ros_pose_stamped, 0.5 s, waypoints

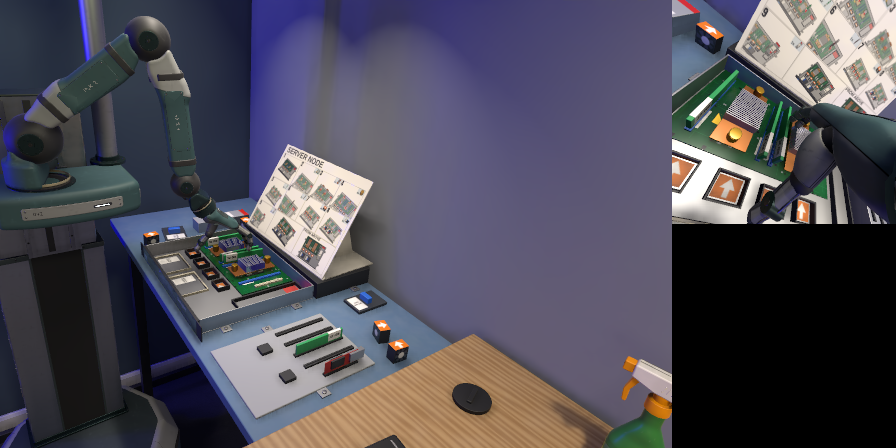R 157 411 911, -2 -7 -100, 26 96 -7, 96, tips 15 -26 114, 22 121 115, 4 120 116. Base. Camera 1273 -109 1548, -70 59 -40, 61 79 9
pose: {position: {x: 0.1568, y: 0.4105, z: 0.9114}, orientation: {x: -0.131, y: -0.991, z: 0.034, w: 0.003}}
gripper: {position: 0.0960}
thumb: {thumb_x: 0.0149, thumb_y: -0.0265, thumb_z: 0.1144}
index: {index_x: 0.0216, index_y: 0.1206, index_z: 0.1150}
middle: {middle_x: 0.0043, middle_y: 0.1204, middle_z: 0.1159}
base: {forward: 0.0000, left: 0.0000, turn_left: 0.000}

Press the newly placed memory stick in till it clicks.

pose: {position: {x: 0.1590, y: 0.4067, z: 0.8870}, orientation: {x: -0.136, y: -0.990, z: 0.034, w: 0.003}}
thumb: {thumb_x: 0.0151, thumb_y: -0.0267, thumb_z: 0.1141}
index: {index_x: 0.0217, index_y: 0.1207, index_z: 0.1150}
middle: {middle_x: 0.0043, middle_y: 0.1206, middle_z: 0.1159}
base: {forward: 0.0001, left: 0.0000, turn_left: 0.000}
